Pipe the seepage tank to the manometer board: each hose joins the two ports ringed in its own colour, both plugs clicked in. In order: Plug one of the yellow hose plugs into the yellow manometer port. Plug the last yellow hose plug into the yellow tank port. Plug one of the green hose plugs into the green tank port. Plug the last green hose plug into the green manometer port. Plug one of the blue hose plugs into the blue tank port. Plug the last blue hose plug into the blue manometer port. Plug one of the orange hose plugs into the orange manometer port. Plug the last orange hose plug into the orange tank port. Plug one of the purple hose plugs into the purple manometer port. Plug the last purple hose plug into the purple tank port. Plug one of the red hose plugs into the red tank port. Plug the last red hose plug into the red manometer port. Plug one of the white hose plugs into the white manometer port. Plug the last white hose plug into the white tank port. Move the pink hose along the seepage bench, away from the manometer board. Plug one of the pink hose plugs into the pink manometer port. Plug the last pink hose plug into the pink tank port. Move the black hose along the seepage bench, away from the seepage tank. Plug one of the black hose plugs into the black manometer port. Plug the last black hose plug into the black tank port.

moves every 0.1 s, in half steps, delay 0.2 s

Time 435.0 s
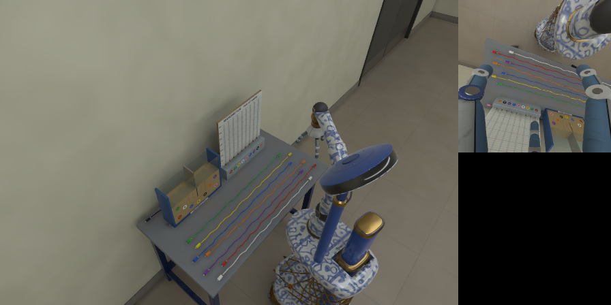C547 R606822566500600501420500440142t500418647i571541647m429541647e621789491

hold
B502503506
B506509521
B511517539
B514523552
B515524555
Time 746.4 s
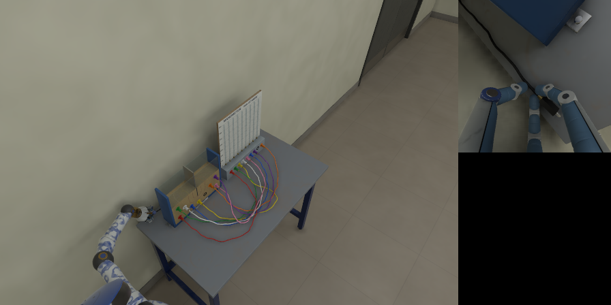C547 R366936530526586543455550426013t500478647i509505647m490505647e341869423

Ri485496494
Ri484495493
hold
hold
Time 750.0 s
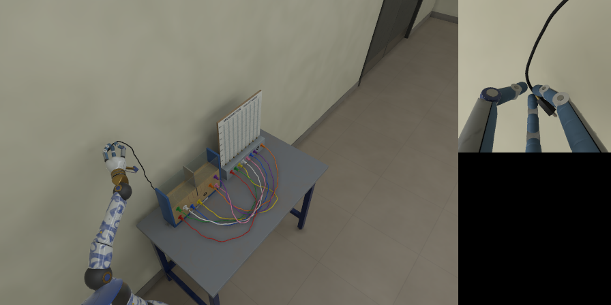C547 R363756507463484592411535471011t500478647i506501648m488502648e373794374

R501442502522500513500
R501450502519500513500
R500452503517500512500
R500454503517500512500
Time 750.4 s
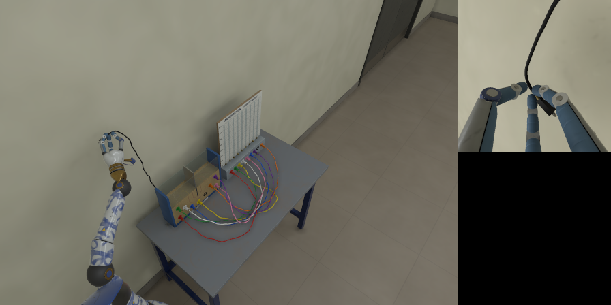C547 R364743507465467588408531475010t500478647i505501648m488502648e374794377

R503452500517500512500
R503452500517500512500
R506452501517500512500
R507454499516500510500
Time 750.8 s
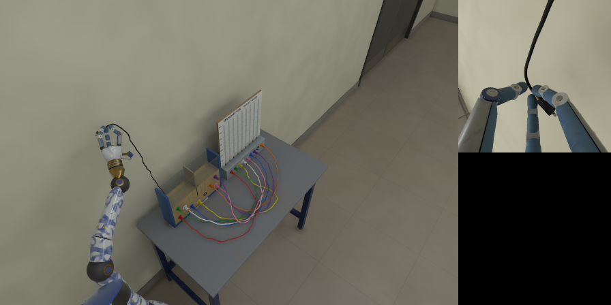C547 R364733507469454583406526479010t500478647i505500648m488502648e372796381

R509454495515502511500
R514454488513504510500
R517458483512504508500
R526464478508506506500
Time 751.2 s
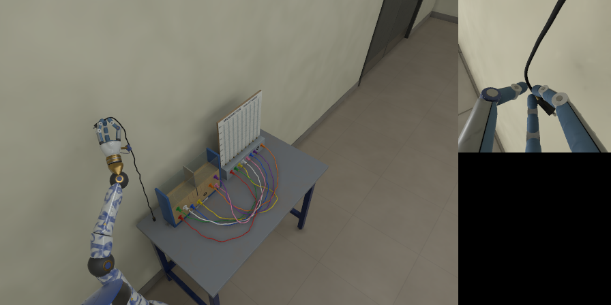C547 R366722506474443578404521482010t500478647i505500648m488502648e370798387

R531468474507508505500
R531472472505508503500
R532474470503508503500
R535476471501508504500
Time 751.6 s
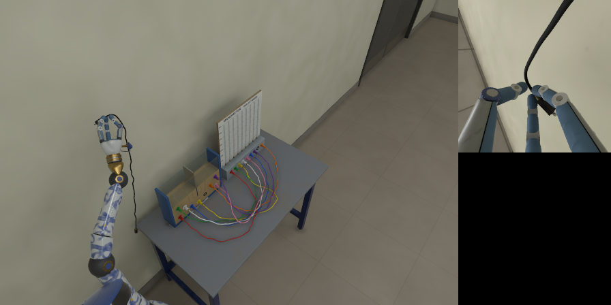C547 R372715501479438576402518488010t500478647i505500648m488502648e371798387

R534478469503508503500
R534478469503508503500
R531478469501508502500e505494478
R534478469501510502500
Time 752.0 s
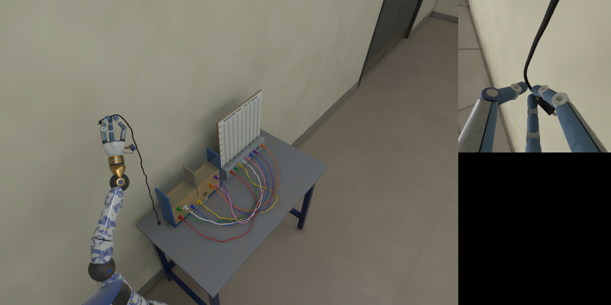C547 R379710495485436576401516494010t500478647i505500648m488502648e373796382

R532478470501510502500
R528482474501508502500
R523486478501506502500
R511492488501502502500
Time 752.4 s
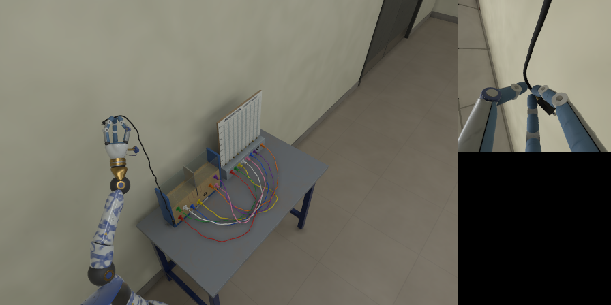C547 R387705488492436576401514501010t500478647i505500648m488502648e375794376

R503496497
hold
hold
hold
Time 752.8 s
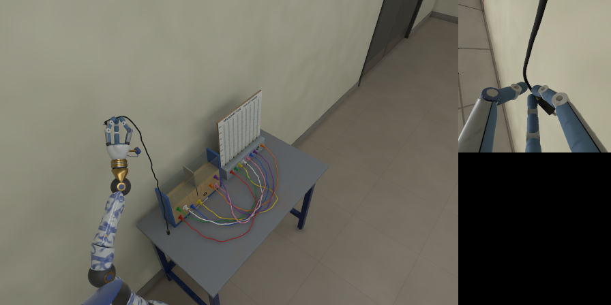C547 R389704486493436576401513502010t500478647i505500648m488502648e376793375

B497499500
B489496500
B479492500
B470488500
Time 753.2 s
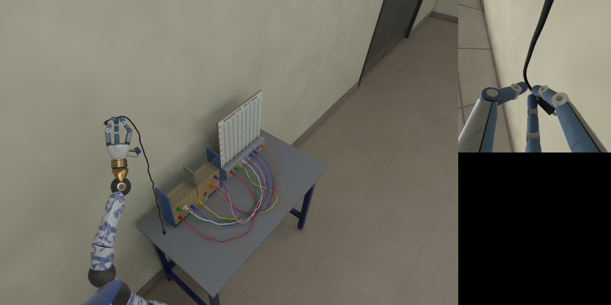C547 R390705486493436576401514502010t500478647i505500648m488502648e378794375

B462485500
B455482500
B451480500
B447479500
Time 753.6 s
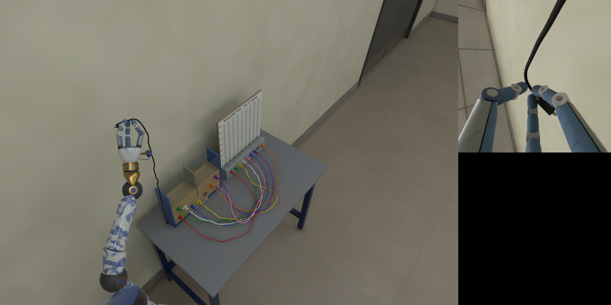C547 R403705481493436576401513502010t500478647i505500648m488502648e388794371

B446479500
B447479500
B449479500
B454481500
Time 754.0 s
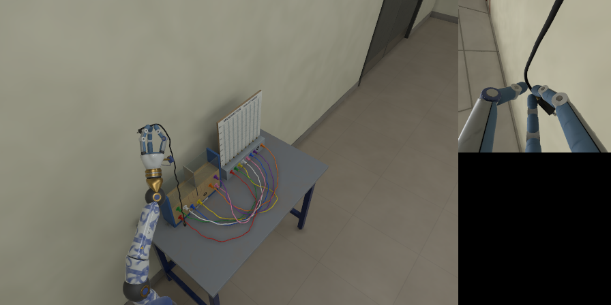C547 R429704472493436576401513502010t500478647i505500648m488502648e416794361

B460484500
B467487500
B476491500
R496500501 B486494500
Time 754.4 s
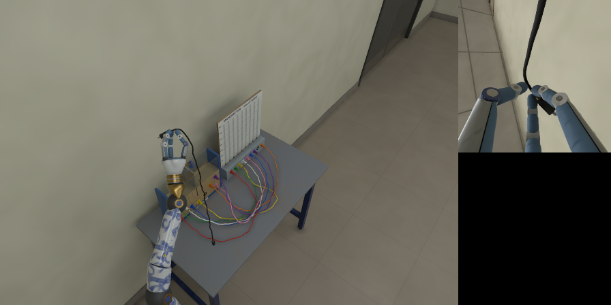C547 R446704466493436576401513502010t500478647i505500648m488502648e431793356

B495497500
B497494500
B494487500
B490479500
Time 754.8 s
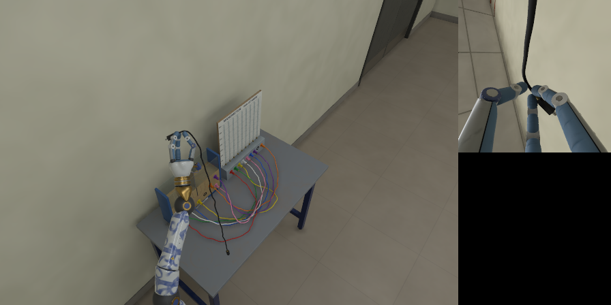C547 R451704464493436576401513502010t500478647i505500648m488502648e438793353

B486471499
B484466499
B482463500
B481460500
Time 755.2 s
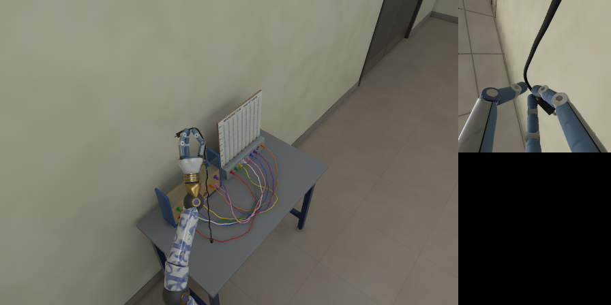C547 R463704469493436576401513502010t500478647i505500648m488502648e450793359

B481460500
B483462500
B485467500
B487472499
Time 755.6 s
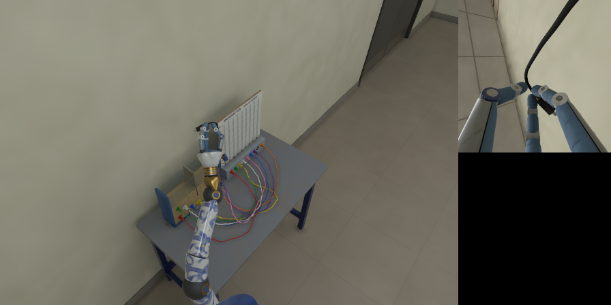C547 R479704476493436576401513502010t500478647i505500648m488502648e463793364

B489479499
B493486500
hold
B500497500
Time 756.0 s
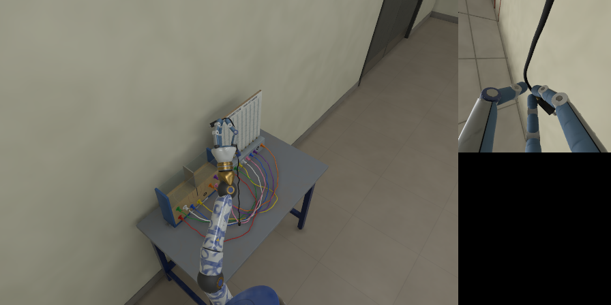C547 R491704481493436576401513502010t500478647i505500648m488502648e476793370

B501493500
B501487500
B501482500
B501477500
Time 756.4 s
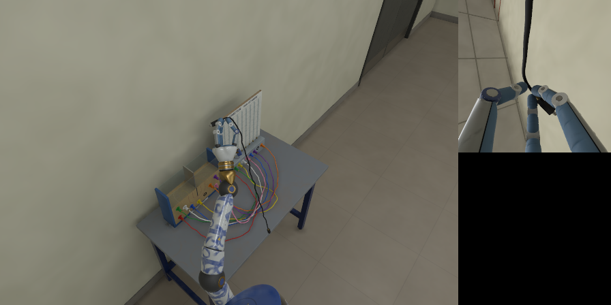C547 R491704482493435576401513502010t500478647i505500648m488502648e478793371

B502472501
B502468501
B502463500
B502459500
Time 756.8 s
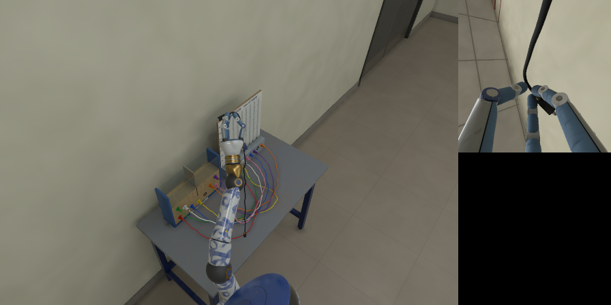C547 R498704491493436576401513502010t500478647i505500648m488502648e484793379

B503456501
B503452501
B503449500
B503446500
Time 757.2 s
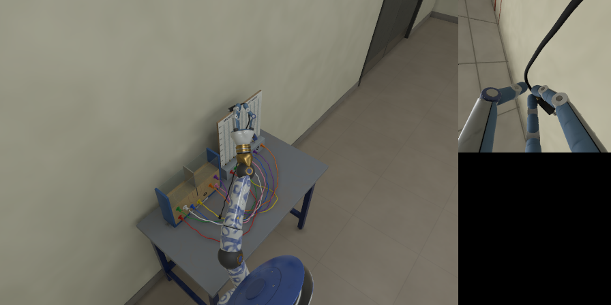C547 R509704505493436576401513502010t500478647i505500648m488502648e494793392

B504444501
B504442501
B504441501
B504439501
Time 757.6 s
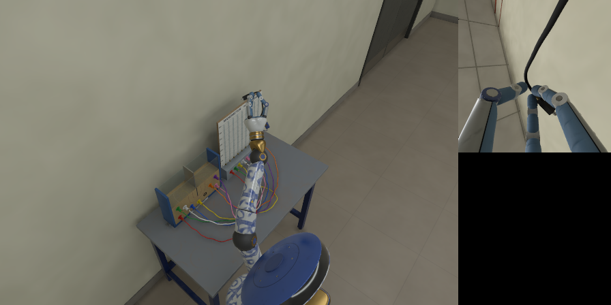C547 R523704523493436576401513502010t500478647i505500648m488502648e508793410

B504438501
B503438500
B503438500
B504439501
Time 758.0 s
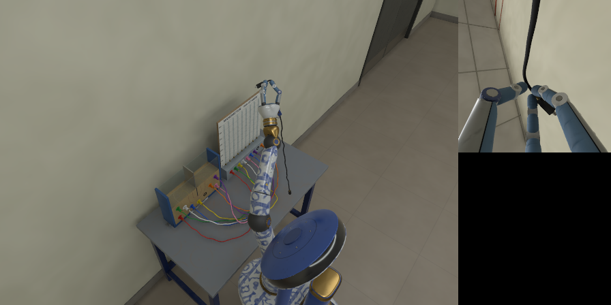C547 R538704544493436576401513502010t500478647i505500648m488502648e524793430

B504440501
B504442501
B503444501
B503446501
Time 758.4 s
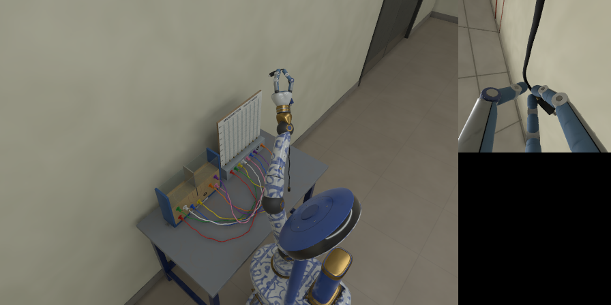C547 R556705567493436576401513502010t500478647i505500648m488502648e543793456

B503449500
B503452500
B503456500
B502460501
